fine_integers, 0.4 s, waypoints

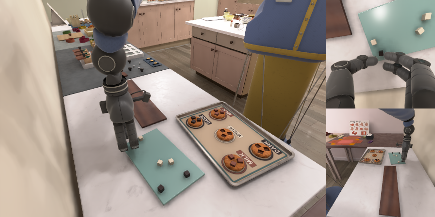R 945 -213 818, 0 1 -100, 54 84 0, 12, tips 0 -18 159, 15 17 160, -15 16 160. Camera 1164 145 1219, -60 -55 -58, -66 75 -5
94507,-21305,81839,-8890,-30072,-98,1208,0,-1804,15893,1517,1671,15988,-1517,1637,16009

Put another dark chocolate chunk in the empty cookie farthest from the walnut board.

94494,-21314,79857,-9112,-30036,-107,1205,0,-1748,15914,1517,1683,15981,-1517,1656,16009
